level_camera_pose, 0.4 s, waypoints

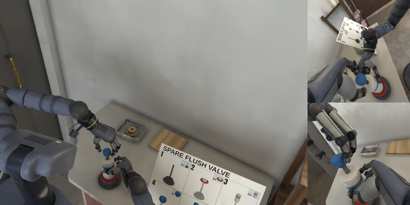R -155 979 749, -80 52 29, 34 0 94, 32, tips 23 14 124, 18 77 125, 6 45 63, -10 43 56, -22 41 51. L -165 875 750, -1 100 0, -98 -1 18, 43, tips 15 -17 124, 24 -75 126, 6 -75 125, -10 -41 61, -22 -39 55. Base. Camera 1078, 3 63 78, 100 -4 0
R461745437420552529534500594032t500500500i500500500m500500500r500500500l500500500 L459719438499600500402499518043t500500500i500500500m500500500r500500500l500500500 B500500500

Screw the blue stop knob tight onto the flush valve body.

R461748437420553528534500594017t497537490i502467490 L459719437500600500404500472024t500490500i499507500m500506500r500500505l500500505
